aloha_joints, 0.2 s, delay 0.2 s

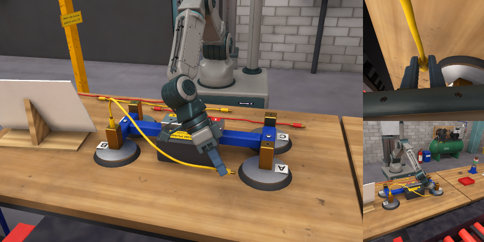R joints 6 47 5 77 38 48 49, 726 83 78, 24 51 -83, -92 -15 -35, 15. Torso joints 509. Base. Camera 1412 135 606, -85 -19 -49, -19 98 -4
[0.102, 0.822, 0.086, 1.353, 0.667, 0.846, 0.851, 0.13, 0.509, 0.000, 0.000, 0.000]

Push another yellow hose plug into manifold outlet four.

[0.380, 0.610, 0.308, 1.662, 0.687, 0.706, 0.081, 0.00, 0.509, 0.000, 0.000, 0.000]
